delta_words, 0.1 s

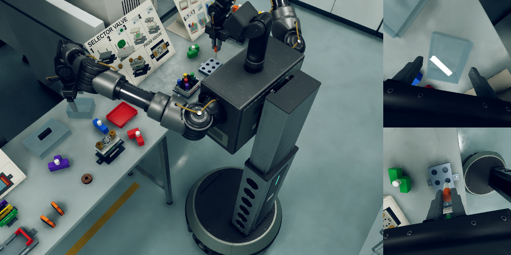R 116 1107 1294, 0 100 0, 80 0 -61, 16. L -505 1170 1014, 0 100 0, 4 0 100, 94. Base. Camera 1251, 0 80 59, 100 0 0

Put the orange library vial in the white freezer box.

R left 34 up 5 near 42 tipaway 0 close 16 L left 1 down 1 tipaway 0 B500500500
